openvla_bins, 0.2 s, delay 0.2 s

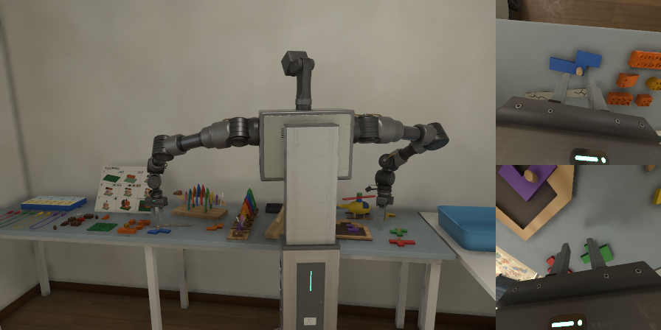R 685 266 1688, 3 98 21, 57 -18 80, 33. L -479 286 1767, 3 98 21, -95 -4 32, 33. Base. Camera 1450, -2 -98 -21

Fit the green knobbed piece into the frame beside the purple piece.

144 131 125 128 131 129 75 128 128 128 128 128 128 77 128 128 128
